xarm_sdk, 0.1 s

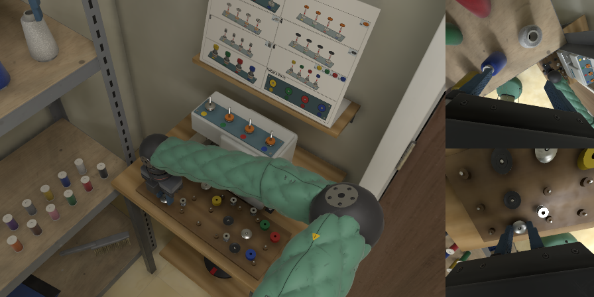R 801 -271 731, 0 0 -100, -66 -75 0, 29. L 902 -9 1260, 0 0 -100, 0 -100 0, 110. Camera 178 -373 1715, 63 -6 -78, -7 -100 2
right.set_servo_cartesian([801.4, -270.6, 730.8, -179.9, 0.1, -41.5])
right.set_gripper_position(227)
left.set_servo_cartesian([901.5, -9.3, 1260.1, -179.9, 0.0, 0.0])
left.set_gripper_position(850)

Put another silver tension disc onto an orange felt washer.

right.set_servo_cartesian([802.0, -272.2, 758.7, -179.9, 0.1, -41.5])
right.set_gripper_position(206)
left.set_servo_cartesian([901.6, -9.4, 1260.0, -180.0, 0.0, 0.0])
